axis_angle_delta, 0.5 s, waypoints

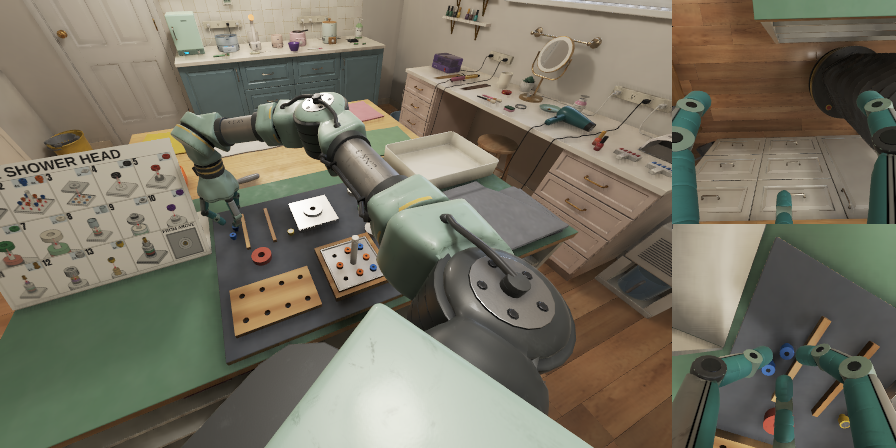R 616 -270 65, 0 0 -100, -53 -85 0, 27, tips 0 -21 147, 19 11 147, -18 11 147. L 366 355 261, 0 0 -100, 0 -100 0, 142, tips 0 82 147, 71 -41 147, -71 -41 147. Base. Head -51 45. Camera 77 -63 549, 44 -55 -71, -77 -63 0

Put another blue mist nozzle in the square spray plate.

right position: 0.0 -0.1 -2.6; rotation: -0.68 -0.31 -0.67 0.1; gripper: 2.7; thumb: 0.0 0.0 0.0; index: -0.1 0.0 0.0; middle: -0.1 0.0 0.0
left position: 0.1 0.0 0.0
base: 0.0 0.0 0.0
